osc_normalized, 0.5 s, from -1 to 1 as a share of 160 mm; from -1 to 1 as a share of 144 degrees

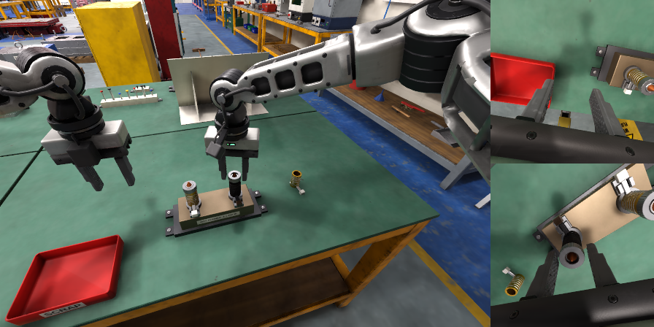R 489 -83 932, 0 0 -100, 32 95 0, 40. L 475 166 983, 0 0 -100, -1 -100 0, 50. Base. Camera 122 -20 1286, 74 -18 -65, -24 -97 0

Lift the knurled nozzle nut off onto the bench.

[0.000, -0.003, -0.001, 0.000, 0.000, -0.011, 1.00, 0.000, 0.000, 0.000, 0.000, 0.000, 0.000, 0.10, 0.000, 0.000, 0.000]
